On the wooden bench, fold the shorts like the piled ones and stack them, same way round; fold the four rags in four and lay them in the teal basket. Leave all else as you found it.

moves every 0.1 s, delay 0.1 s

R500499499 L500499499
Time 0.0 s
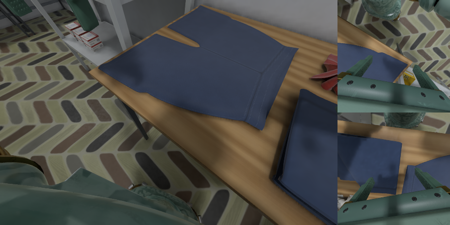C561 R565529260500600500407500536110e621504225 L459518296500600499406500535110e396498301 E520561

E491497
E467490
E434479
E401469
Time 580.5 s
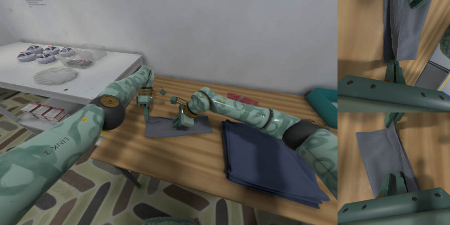C547 R505615337454588515508488599014e592568291 L470613342499585447493448415002e458555300 E500547

hold
hold
R500502499501500500500
R500503499502500500500
hold
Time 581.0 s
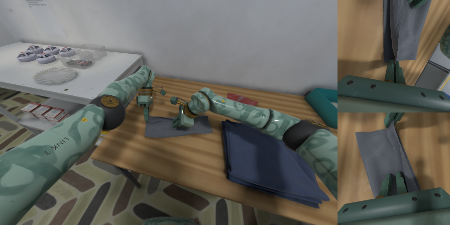C547 R505615337454587515508487599014e592568291 L470613342499585447493448415002e458555300 E500547

hold
R500503501499500499508
R500503503497500499516
R500504504496500500500
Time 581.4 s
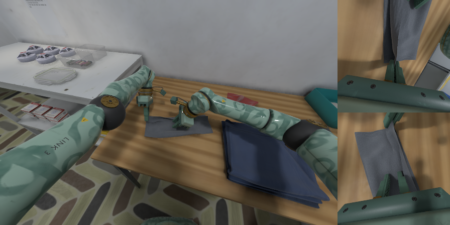C547 R505615338454588515508487599029e592568291 L470613342499585447493448415002e458555300 E500547

R501504504497500500507
R501504505498500500500
R501504505498500500508
R501504506
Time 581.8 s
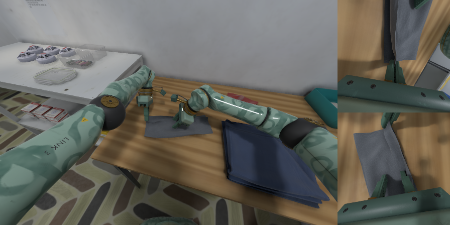C547 R505615339453588511508492599045e591568292 L470613342499585448493448415002e458555300 E500547

R501504505499500499507
R501504505
R501504504500500499500
R501503503
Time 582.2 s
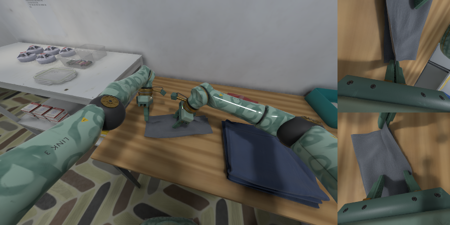C547 R505615341453588508508495600052e589567293 L470613342499585448493448415002e458555300 E500547

hold
hold
hold
R503502501497500499500
R505500501494500499500
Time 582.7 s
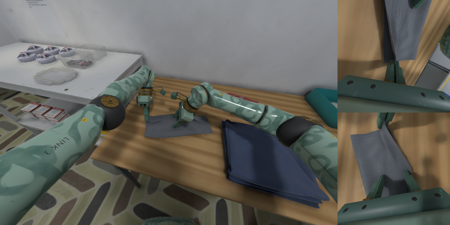C547 R505615342454588508508495600052e589567293 L470613342499585448493448415002e458555300 E500547

R508499501494500498500
R511498501495500497500
R512498500497500497500
R513499500499500497500
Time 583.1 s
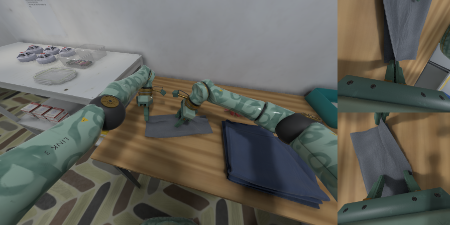C547 R508615342456590500508504600052e588565294 L470613342499585447493448415002e458555300 E500547

R513500500499500497500
R513500501499500496500
R514500500499500496500
R514499500500500497500
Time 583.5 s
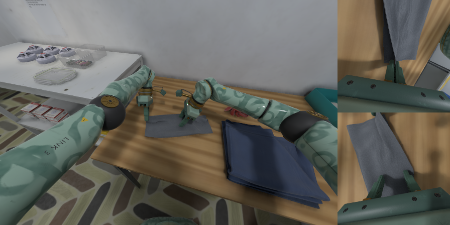C547 R514615342460592498508506600052e590563294 L470613342499585447493448415002e458555300 E500547

R514499500500500497500
R514500500499500497500
R513500500499500496500
R513500500500499496500
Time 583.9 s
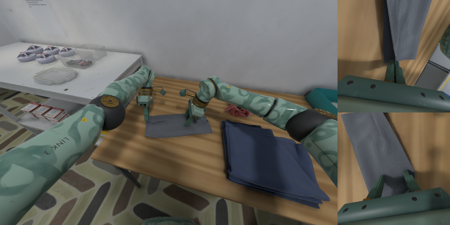C547 R520615342464593497508506599052e592561293 L470613342499585447493448415002e458555300 E500547

R513500499500500496500
R513500499499500496500
R513499500499500496500
R514500500500500496500
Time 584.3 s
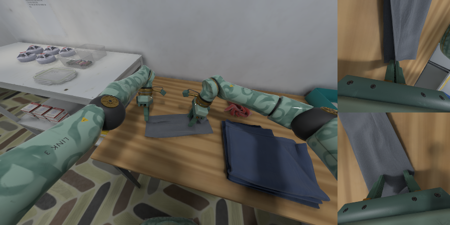C547 R526615342470595497508506599052e594558293 L470613342499585447493448415002e458555300 E500547

R513500499500500496500
R513500499500499496500
R513500499499499496500
R513500499499500495500
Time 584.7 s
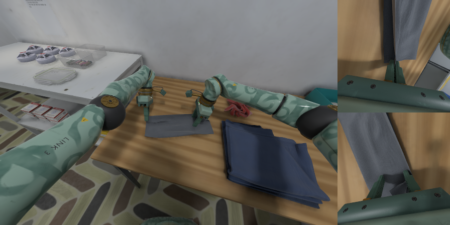C547 R532615342475597496508506600052e596556292 L470613342499585447493448415002e458555300 E500547

R513499499500500495500
R513499500500500496500
R513500500500500496500
R513500500500500496500
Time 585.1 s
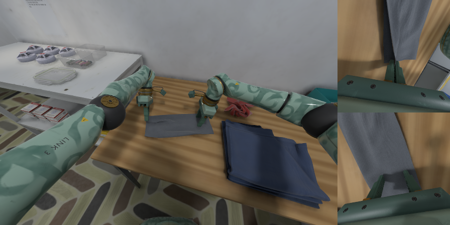C547 R537615342482598496508506599052e598554292 L470613342499585447493448415002e458555300 E500547

R513500499499500497500
R513499499499500497500
R513499500500499496500
R513500500500499496500
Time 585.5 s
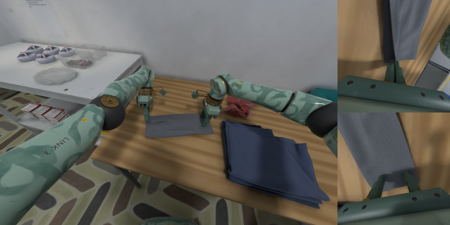C547 R543615342487599495508506599052e599553292 L470613342499585447493448415002e458555300 E500547

R513500499500500496500
R513499500500500496500
R511499500500500497500
R507500500500500498500
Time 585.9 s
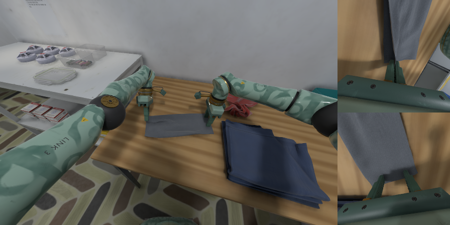C547 R549616342493600495508506600052e600551291 L470613342499585447493448415002e458555300 E500547

R503500499
hold
hold
R500495500501500499500 L500500500501500500510
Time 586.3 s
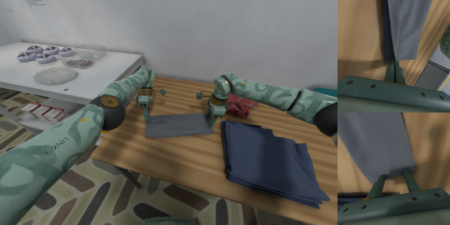C547 R551616342494600495508506600052e601550291 L470613342499585447493448415002e458555300 E500547

R500492500503500499500 L500500501502500500508
R500494499 L500500501
L499499500501501500497
L499499500e503496500
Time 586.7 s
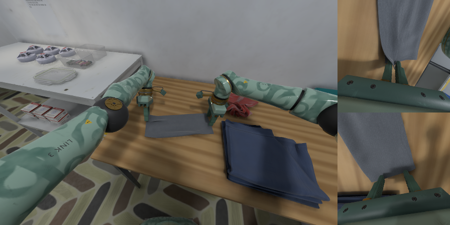C547 R551614343495600497508503600052e602549291 L470614342499586449493449414003e460556299 E500547

L500500499500500500506e502494501
R500499499 Le500494501
hold
L500499500
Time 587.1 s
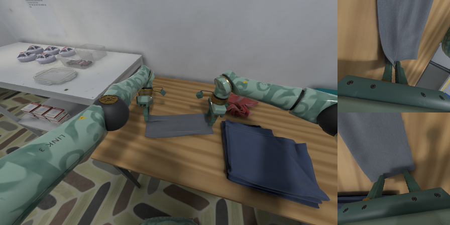C547 R551614342495600497508503600052e602549290 L470614342499586449492449414009e461554300 E500547

L501501498499500500509e496497502
R500498500 L503507495498501500500e475505506
R500496500501500499500 L503505496501501500500e449516507
R499495500 L498495503508499499500e442520503
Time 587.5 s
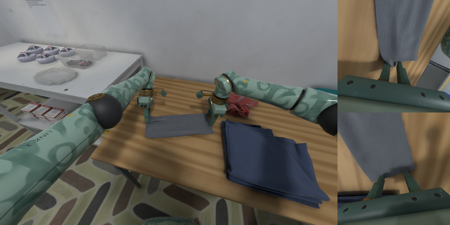C547 R551613343495600498508503600052e602549291 L471615341498585448491448415018e456554301 E500547

R499496499501500499500 L497494505510498499500
R500496499502500500500 L499495502508499499500
R501497499 L500498499505500499500
hold
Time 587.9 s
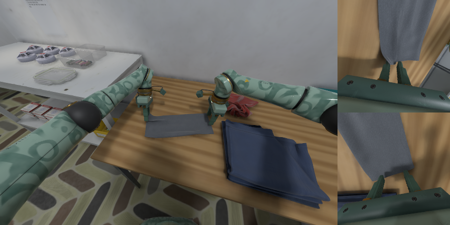C547 R551611342496600500508500600052e603548290 L470613343500591459492459409018e436561301 E500547

hold
hold
hold
R499495499500503499500 L501497501503500500500
R497490499500506499505 L501495504506500500503
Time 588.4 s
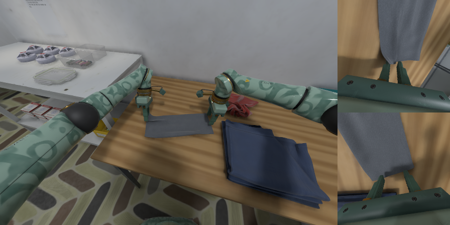C547 R551611342496600500508500600052e603548290 L470613343500591459492460409018e436562301 E500547

R495484499500509500500 L500493505509500499500e486500499
R494481499500511500500 L500491506511500499500e480500498
R493481498500513500500 L499490505513499499500e478501497
R492484498499513500505 L499489504512500498500e478501496
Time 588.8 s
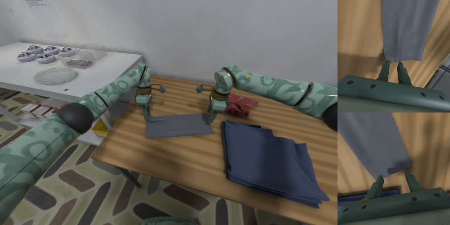C547 R549605342497600500521500598057e602546291 L470610345501596471492471405021e430562301 E500547

R492486499499512500500 L498488502509501498500e482499497
R492488498500513500500 L498489500506502498503e485497498
R491489498500513500500 L497488500505503498500e487495499
R490490498500513500504 L496487499504504498500e488493499
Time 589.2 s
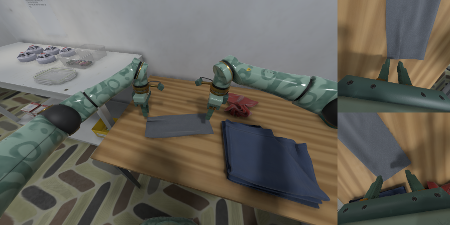C547 R545599341497600500542501591062e600543292 L469605346503599486489487401024e420561299 E500547

R490491498500513499500 L495486498503503498500e487491499
R490491498500512499500 L495486498503503498500e487489500
R488491498500512500500 L495485498503504498500e486488499
R488492498500513500503 L494485497503504498503e486488498
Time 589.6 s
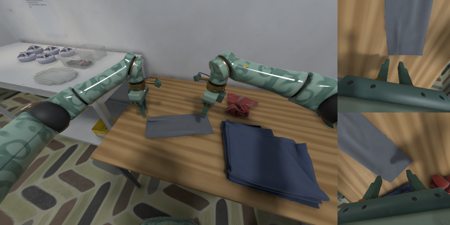C547 R541595341498600500557501582066e598542294 L468600346505599491485492402024e416558299 E500547

R488493497500513500500 L494484496503503498500e485487497
R488493497500513500500 L493484496503503498500e485487497
R488494498500512500500 L493483497503504498500
R488495498499512499504 L493482496503504498500
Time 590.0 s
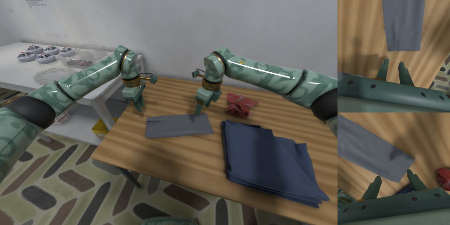C547 R536592340498600500572501570069e595542296 L465594345508600496479497402027e409552298 E500547

R487496497499513499500 L493481495503504497500
R487496497500513500500 L492482494502505497503
R487497498500512500500 L492481492500507497500
R486497498500512500504 L492480491500508497500
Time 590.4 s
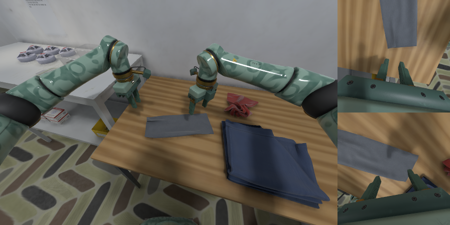C547 R530590339499600499585501552073e589542298 L461585342512599499471503404030e402548295 E500547

R485497498500512500500 L490479489500507497500
R485497497500512500500 L489478486500507496500
R486497497501512500500 L489477484500508496500
R485497498501512500504 L488477483499508497504
